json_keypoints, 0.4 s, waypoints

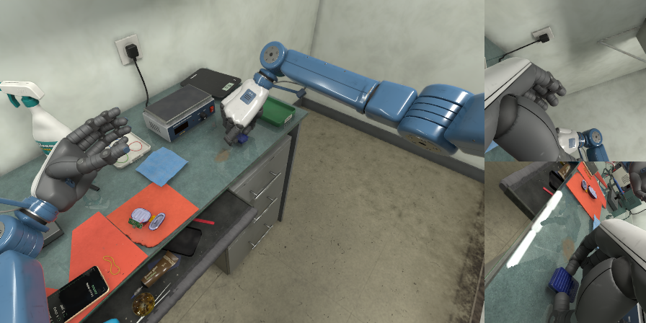R 857 -307 12, 25 7 -97, -19 98 2, 18, tips 24 39 154, 24 92 156, 9 64 89, -15 61 79, -31 60 72. L 835 39 237, -22 -93 29, -96 26 11, 117, tips 21 0 177, 30 -144 178, 6 -133 178, -18 -134 173, -39 -135 152. Camera 321 107 611, 54 -43 -72, -63 -78 0
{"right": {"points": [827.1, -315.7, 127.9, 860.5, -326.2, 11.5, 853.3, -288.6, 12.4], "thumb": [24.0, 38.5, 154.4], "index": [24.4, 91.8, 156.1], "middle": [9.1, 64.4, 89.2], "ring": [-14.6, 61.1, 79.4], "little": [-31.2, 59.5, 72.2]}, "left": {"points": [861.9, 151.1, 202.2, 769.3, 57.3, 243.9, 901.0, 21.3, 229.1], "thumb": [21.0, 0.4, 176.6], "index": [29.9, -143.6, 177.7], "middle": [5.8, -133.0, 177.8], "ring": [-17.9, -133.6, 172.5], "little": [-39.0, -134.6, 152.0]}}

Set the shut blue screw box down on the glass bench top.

{"right": {"points": [828.0, -315.2, 115.2, 860.3, -319.8, -0.8, 855.5, -297.2, -0.8], "thumb": [24.8, 45.6, 153.1], "index": [25.4, 85.2, 153.9], "middle": [9.1, 64.5, 89.3], "ring": [-15.0, 61.6, 79.0], "little": [-30.6, 59.4, 72.2]}, "left": {"points": [862.0, 151.2, 202.0, 770.1, 57.3, 243.7, 900.4, 21.6, 229.0], "thumb": [21.1, 0.3, 176.7], "index": [29.9, -138.8, 177.7], "middle": [5.8, -133.2, 177.8], "ring": [-17.9, -133.8, 172.5], "little": [-39.5, -135.1, 152.3]}}
